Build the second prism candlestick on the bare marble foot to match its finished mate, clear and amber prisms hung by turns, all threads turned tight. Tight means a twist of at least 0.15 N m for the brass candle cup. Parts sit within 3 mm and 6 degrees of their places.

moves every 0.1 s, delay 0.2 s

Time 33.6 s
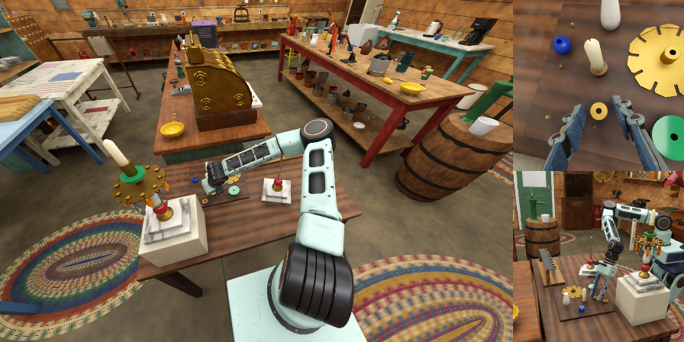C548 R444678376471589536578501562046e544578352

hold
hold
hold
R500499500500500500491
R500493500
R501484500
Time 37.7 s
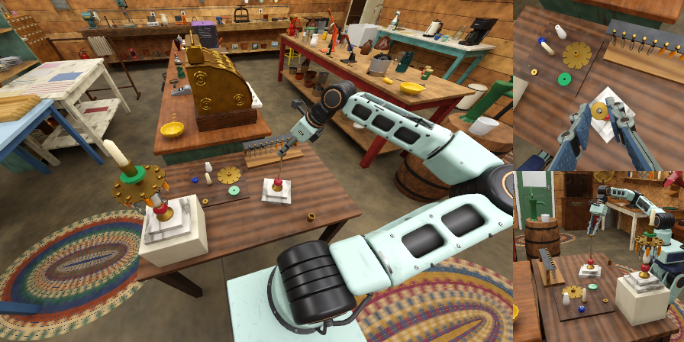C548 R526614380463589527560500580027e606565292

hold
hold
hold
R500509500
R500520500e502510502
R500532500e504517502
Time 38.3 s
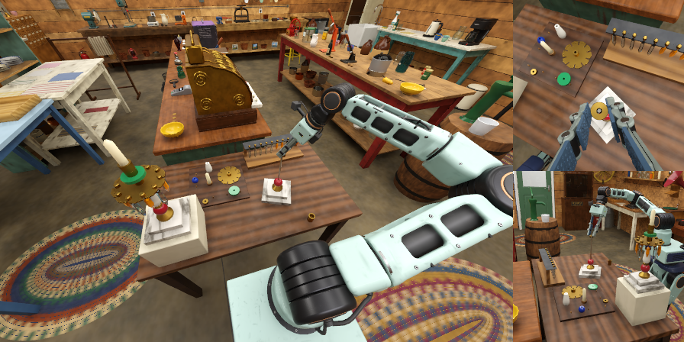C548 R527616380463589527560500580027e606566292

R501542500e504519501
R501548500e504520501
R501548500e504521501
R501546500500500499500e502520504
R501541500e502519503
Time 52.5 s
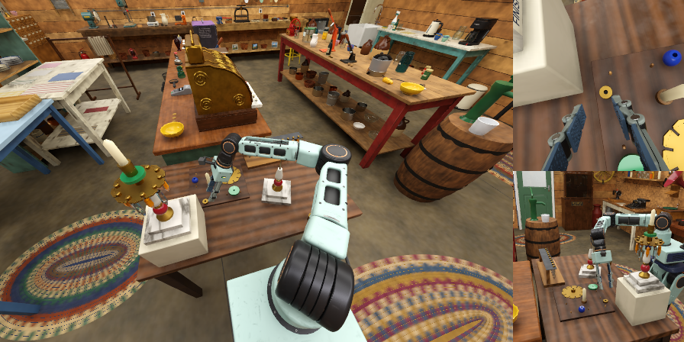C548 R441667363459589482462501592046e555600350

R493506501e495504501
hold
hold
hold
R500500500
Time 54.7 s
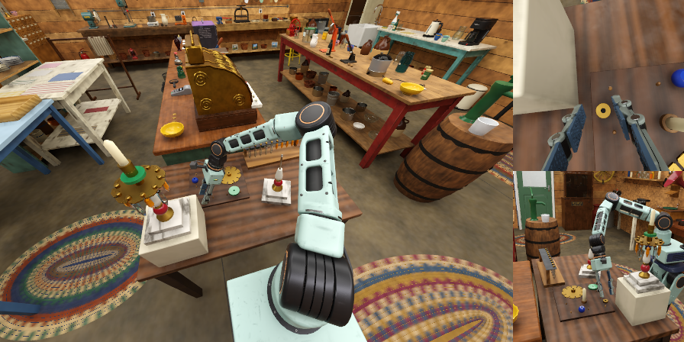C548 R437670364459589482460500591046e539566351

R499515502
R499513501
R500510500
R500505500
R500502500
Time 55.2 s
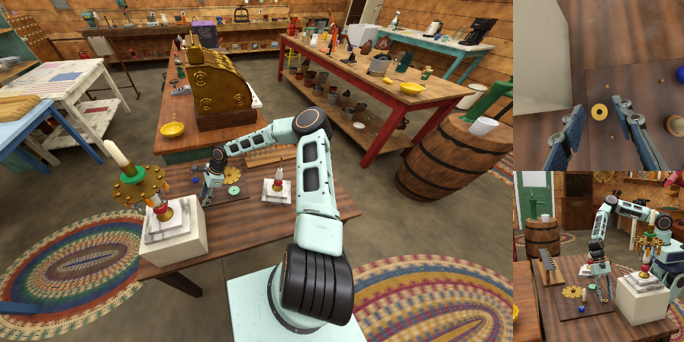C548 R437677364458589482460500592046e537571352

hold
hold
R500500500500500500474
hold
hold
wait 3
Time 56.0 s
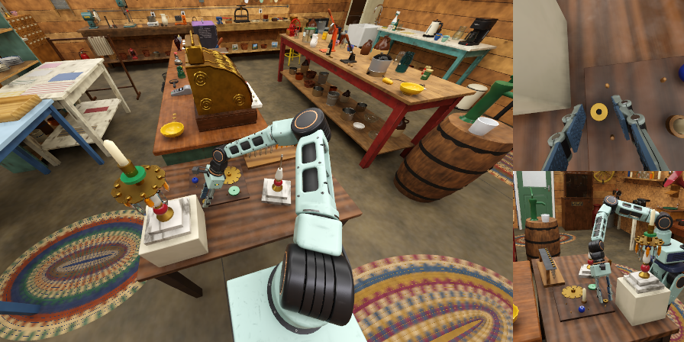C548 R437678364458589482460500592043e537571352

hold
hold
R500498500
R500492500500500500491
R501483500
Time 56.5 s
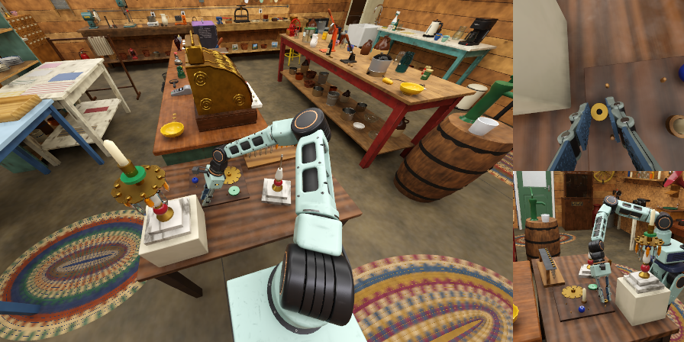C548 R437678364458589482460500592027e537571352

R507474500500503500500
R515468501500506500500
R525464503500509500500
R532462504499511500500
R536463505499512500500e534472475
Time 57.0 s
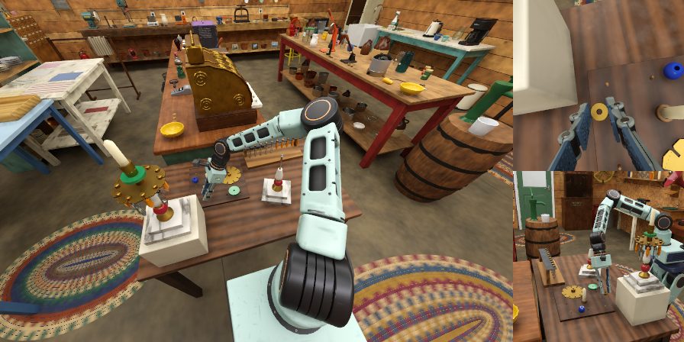C548 R443663365457589487469499595027e545558346

R538464505499513500500
R539466505499513500500
R539466506499514500500
R540467506499515500500
R541468506499515500500
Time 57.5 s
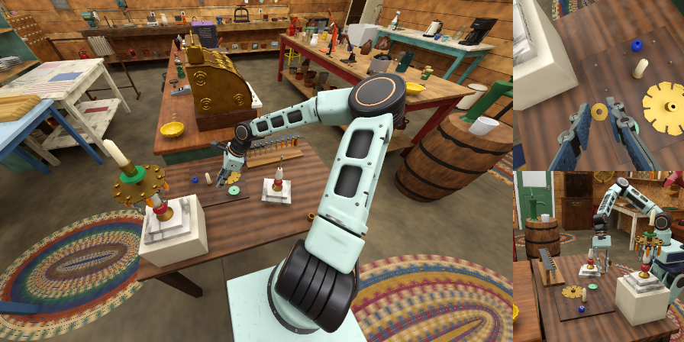C548 R464643368454589498495499600027e563540329

R541468506499515500500
R541468507500515500500
R541469507500515500500e517484459
R543470507499515500500e516487460
R544471507499515500500e512489461
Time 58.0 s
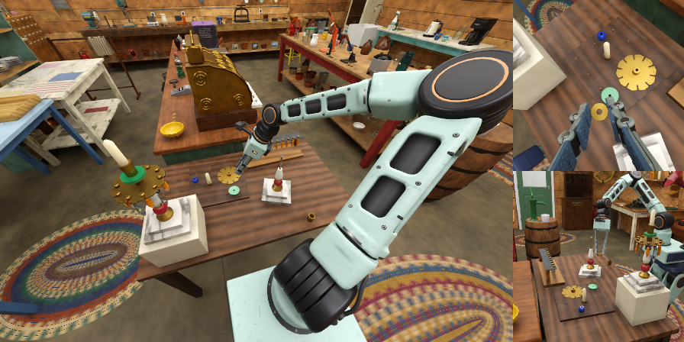C548 R487625371456589512524499597027e574528305

R544471508500514500500
R543472508500513500500
R545474510499513500500
R545478511499512500500
R542483511500510500500
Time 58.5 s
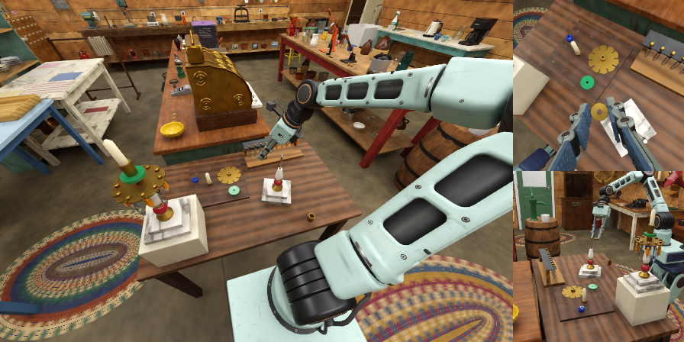C548 R512609375460589522549500587027e579523285

R530493509500507500500
R519501508500505499500
R509503505
hold
R500500500
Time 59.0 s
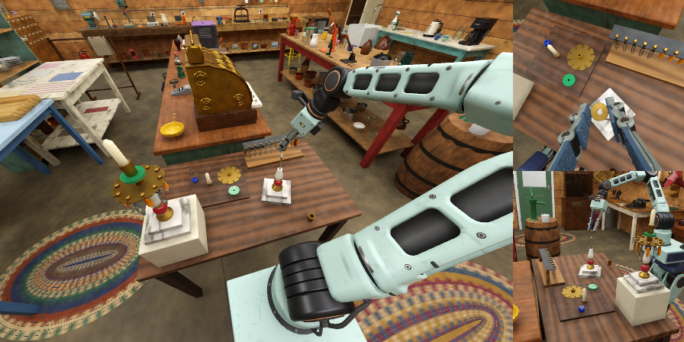C548 R526606379463589527559500581027e581523280

hold
R500501500
R501505500
R502510499
R501513499
R500512500
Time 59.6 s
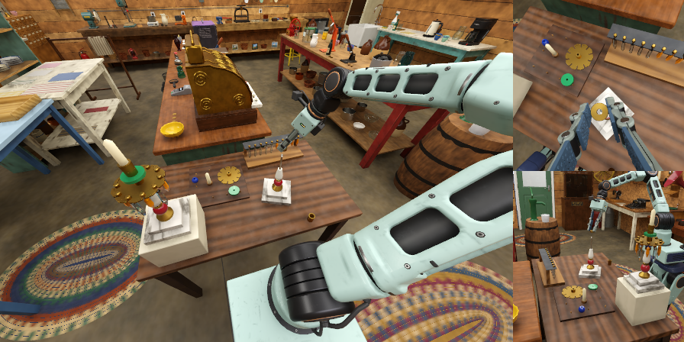C548 R527607379464589527559500581027e581523281

R499509501
R499506502
R499506501
R500506500
hold
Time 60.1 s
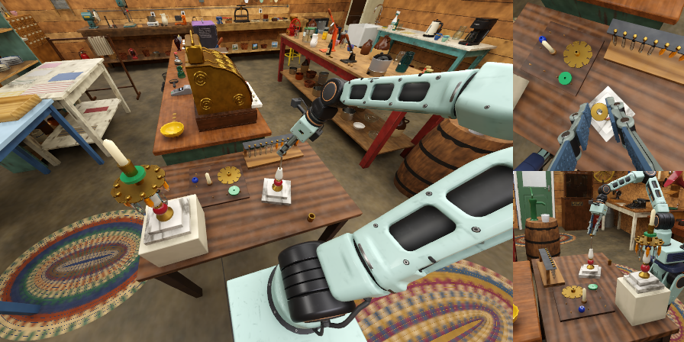C548 R527613380464589527559500581027e582524283

hold
R500494500
R500487500
R500483500
R500485500
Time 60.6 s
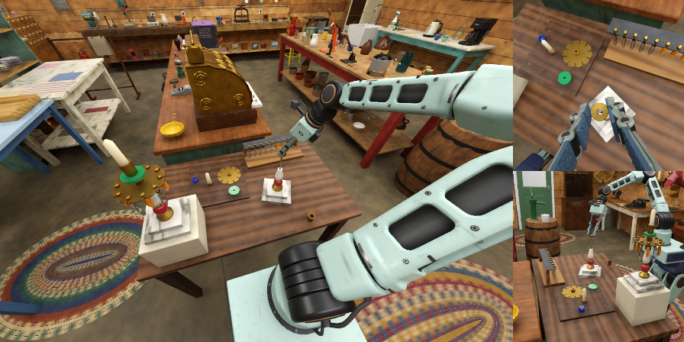C548 R526611380464589527559500580027e581524282

R500491500
hold
hold
hold
R501506500
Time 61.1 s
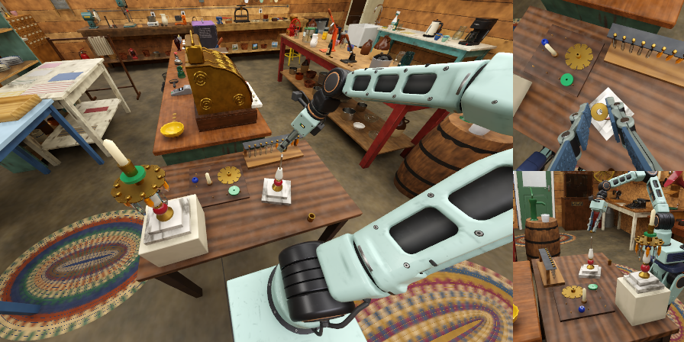C548 R527607380464589527559500581027e580523281

R501511500
R500512500
R499511500
R498509501
R499507501e503504504
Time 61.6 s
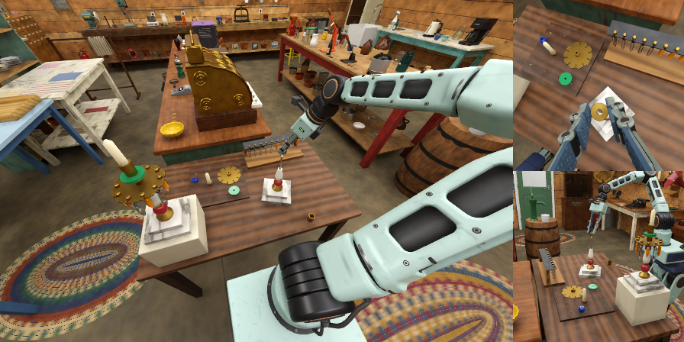C548 R526612380464589527559500581027e581524282

R500506501
R500505500
hold
hold
hold
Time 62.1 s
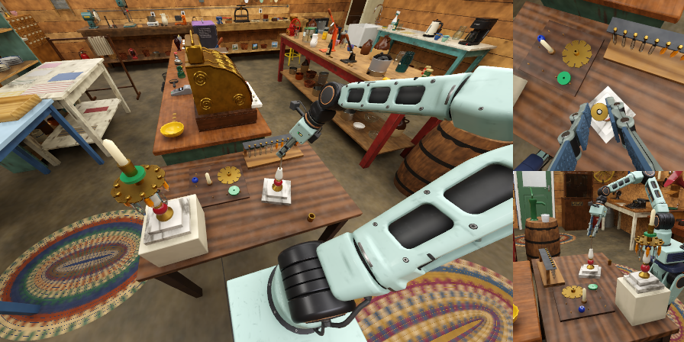C548 R526615380464589527559500581027e582525284

R500506500
R500514500
R500524500
R500531500
R500532500
R500529500500501500500
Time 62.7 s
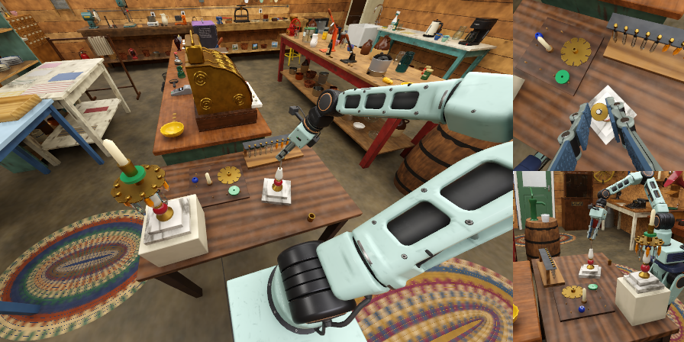C548 R526623380463589527559500581027e584527287

R500521500
R501514500
R501506500
R500502500500500500514
hold
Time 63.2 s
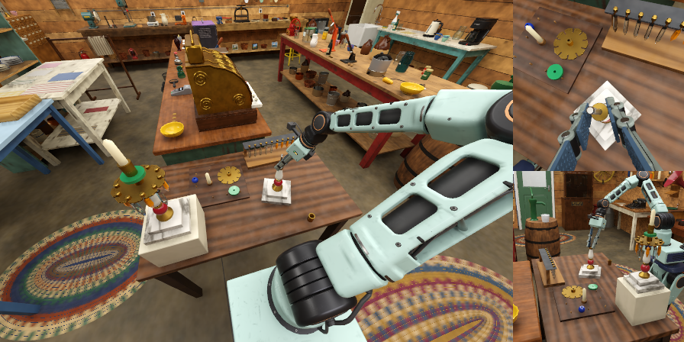C548 R526635380463589527560500580027e584530292

hold
hold
R501499499
R506495495
R513490490
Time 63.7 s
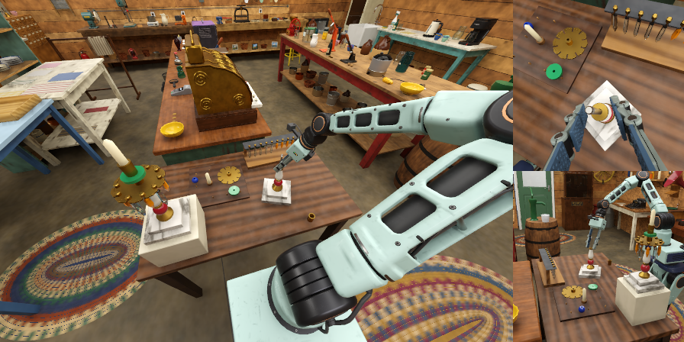C548 R526635380463589527560500580041e585530292

R519484483500499500500
R519480476
R506482472500498500500
R488486472e497492475
R468493477499498500500e490489490
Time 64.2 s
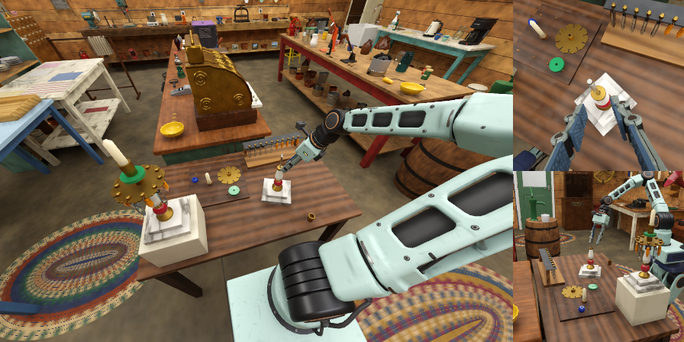C548 R534627371463589527559500581041e586527276

R455500483499497500500e483485505
R448505490500497500500
R446507495500497501500
R447508499500497501500
R447510503500497501511
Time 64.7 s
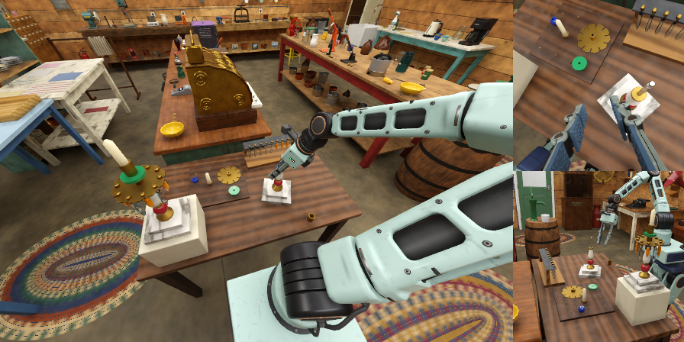C548 R513626361463589525555499583041e576519280

R447511507500497501500
R447512509500497500500
R449512511500497500500
R450513513500497501500
R451514515500497501500
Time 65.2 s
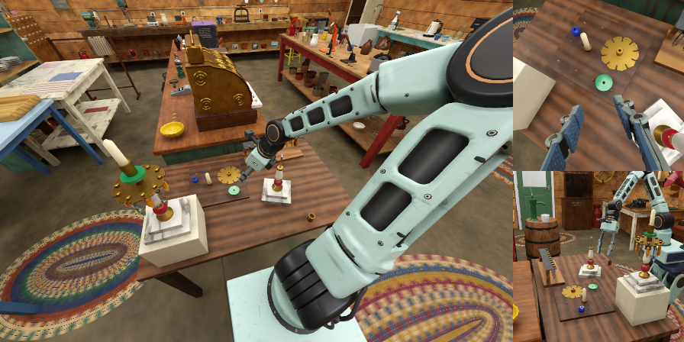C548 R481633365461589522550500587052e557515301

R451515517501497500500
R451515518501497500500
R452516520501497500500
R454518522500498500500
R455519523500498500500
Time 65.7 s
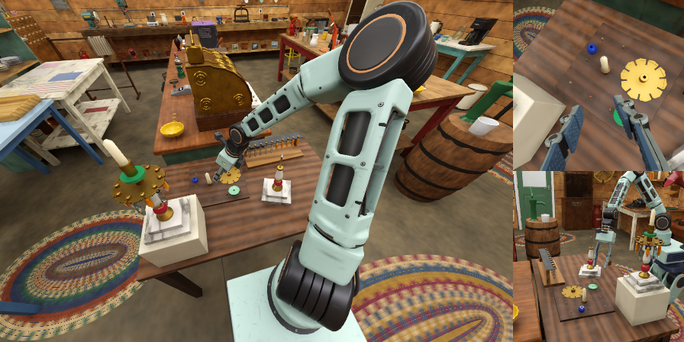C548 R454641374459589520544500590052e536522322

R456520524501498500500e469528531
R458522525501498500500e470531529
R459525526501498501500
R461528526501498501500
R467531525501498500500
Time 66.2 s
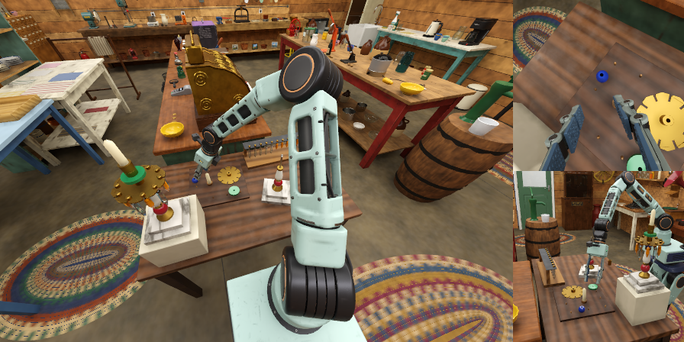C548 R432652386459589517541501591052e519539338

R473533522501498500500
R484530515
R494522508
R499511503
R501504501501500500500
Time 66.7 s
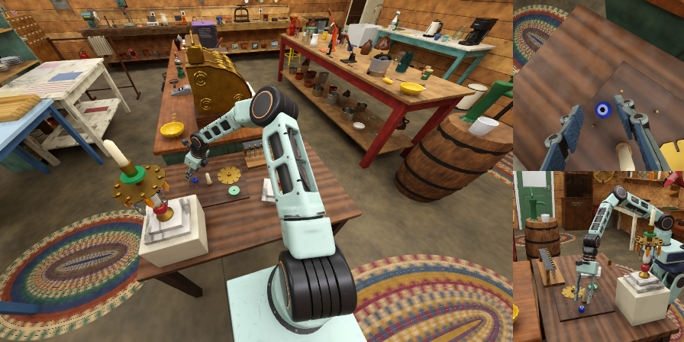C548 R417668396458589516537501593052e508556347

hold
hold
hold
Re509508505
Re517514508
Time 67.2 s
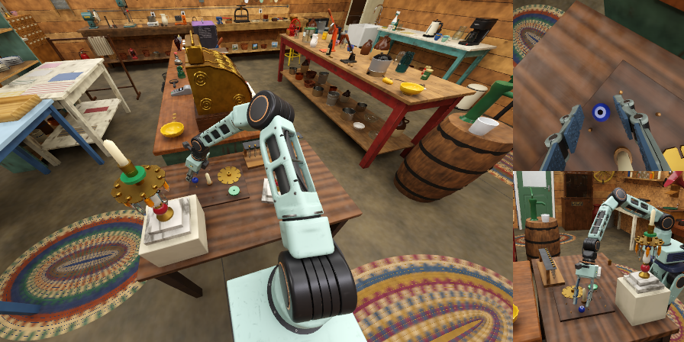C548 R417669396458589517537500593052e507556347

Re519518509
Re519522510
Re520525510
R500500501e519527509
Re518529508
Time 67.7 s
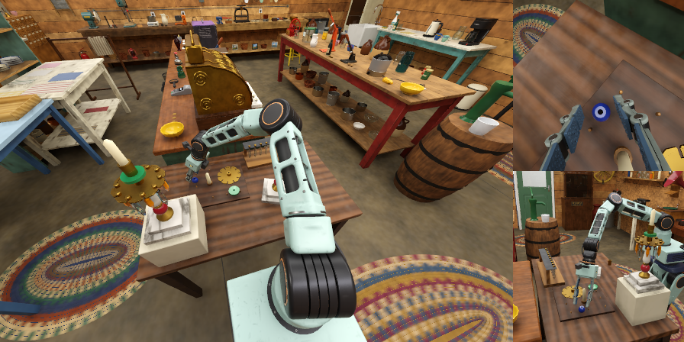C548 R417669396458589517537500593052e517567352

Re516532507
Re515536506
R501500501e512526503
Re505511501
hold
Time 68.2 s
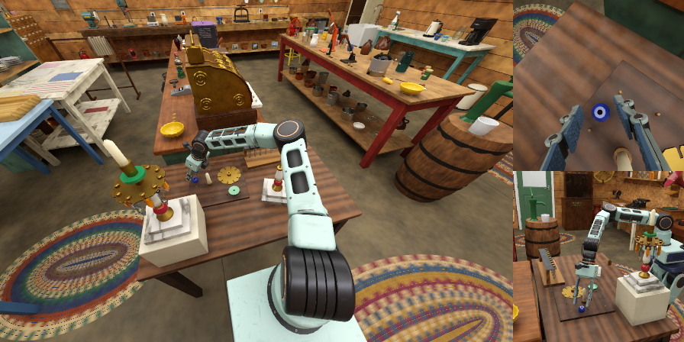C548 R417669397458589517537500593052e526583355

hold
hold
R500505499
R500510497
R499515497
R499516498501499501500
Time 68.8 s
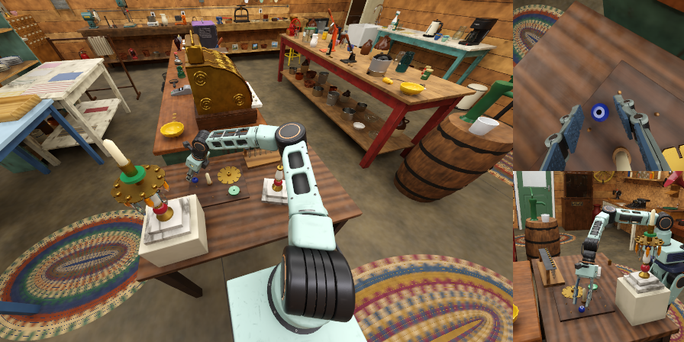C548 R417670396458589517537500593052e526584355

R500514500
R501509501500500500500
R500505500
hold
hold
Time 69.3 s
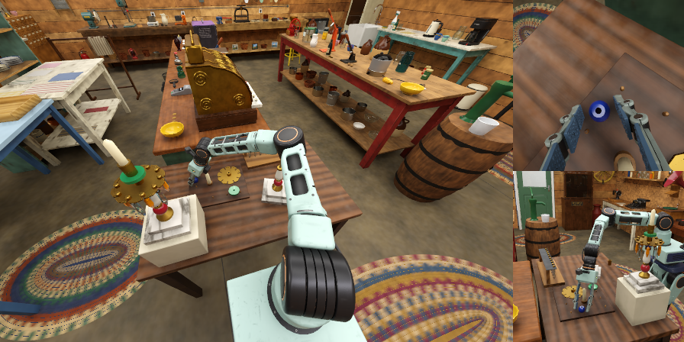C548 R417677396457589517536500593052e525587355

R500500500500500500474
hold
hold
hold
hold
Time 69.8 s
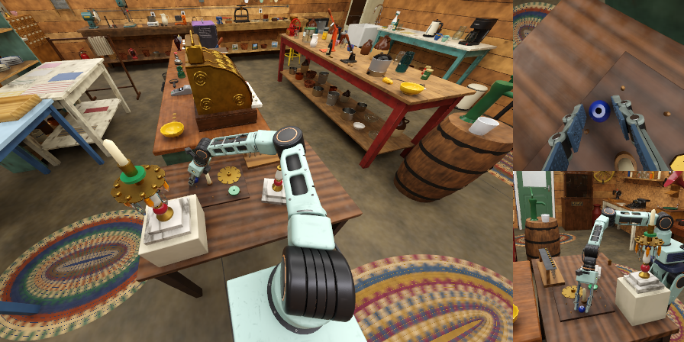C548 R417677396457589517536500593033e525587355

hold
R500499500500500500492
R500492500
R501483500
R503474499e507488499
R506466499e511484498
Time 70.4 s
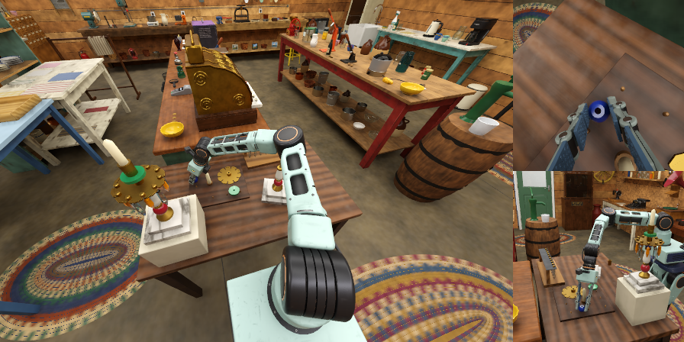C548 R417674396457589517536500593032e526585355

R515461497e519477496
R524457496e527474494
R530458494e532475492
R534462493e536477489
R538466493e537480487
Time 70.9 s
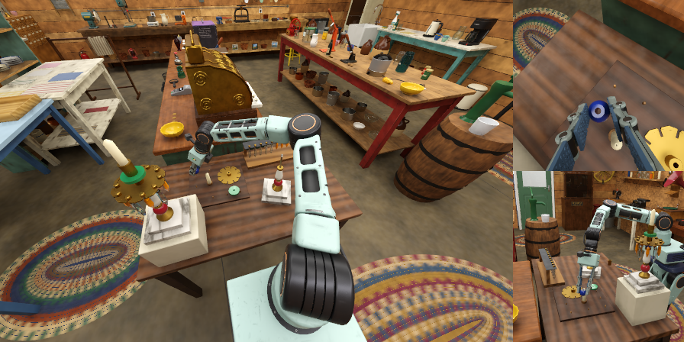C548 R429650393457589517537499593032e538573352

R540468493e537482485
R541469492e539483482
R542471492e539486480
R544473492e539489478
R545474492e538491476
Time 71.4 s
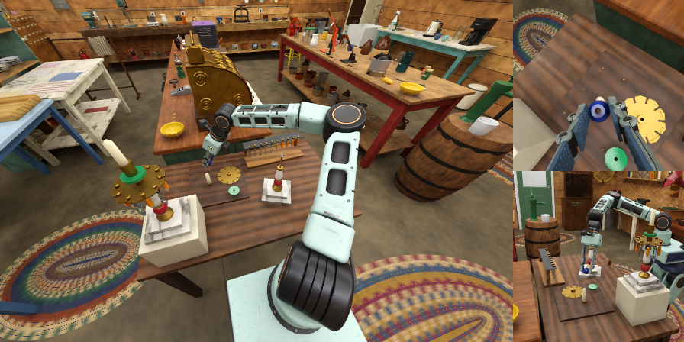C548 R451633389457589517537499593032e559562343

R545475493e537493475
R545477493e535495474
R546478492e534497472
R547479492e533499470
R548479493e531502470
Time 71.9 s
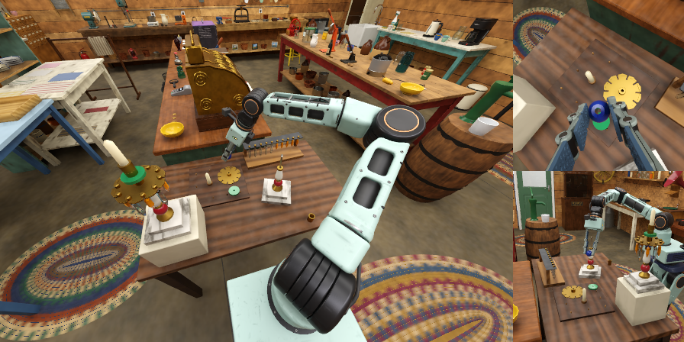C548 R476620384457589517537500593032e579559328

R548480493e529503469
R548482493e526504470
R549483494e524505470
R550484495e522506470
R550486495e520508471
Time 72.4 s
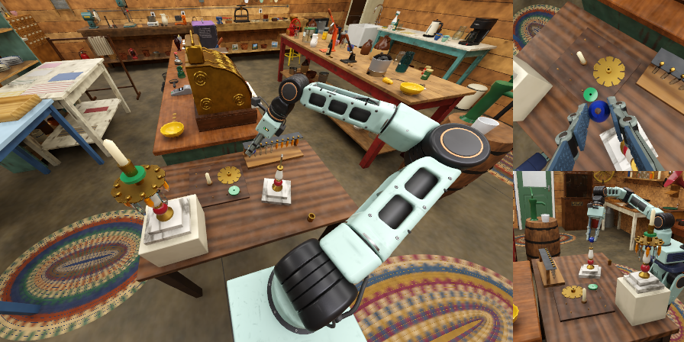C548 R500610381457589517537500593032e595560311

R549490496e517509474
R545494498
R533500502
R519505504
R508505504
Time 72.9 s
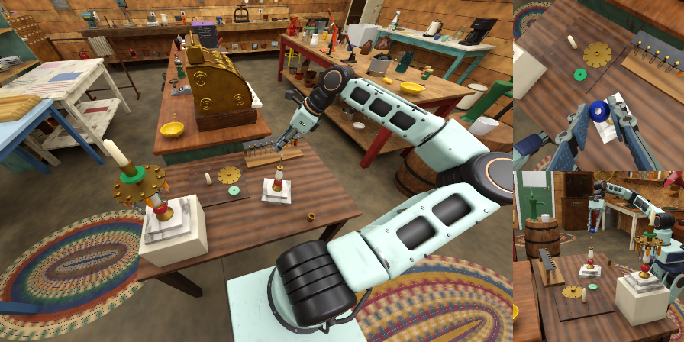C548 R524606379457589517536500593032e603564298

hold
R500500500
hold
R500501500
R501505500
R501509499
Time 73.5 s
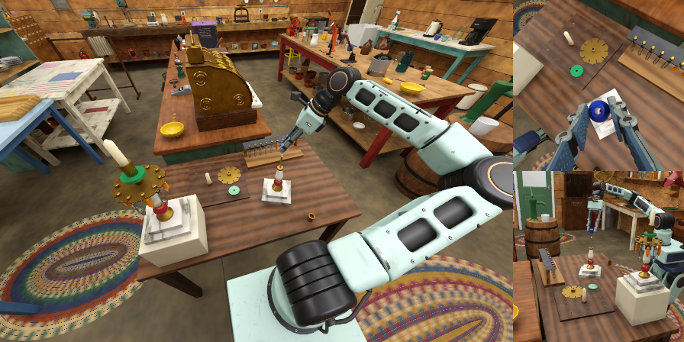C548 R526607380458589517537500593032e604565298

R501510499
R500510500
R499508501
R498506502
R499506501e501506502
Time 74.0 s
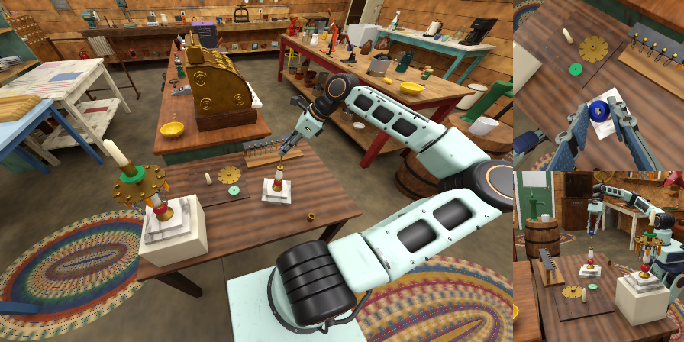C548 R527612380457589517537500593032e605567297

R500506500
hold
hold
hold
R500509500
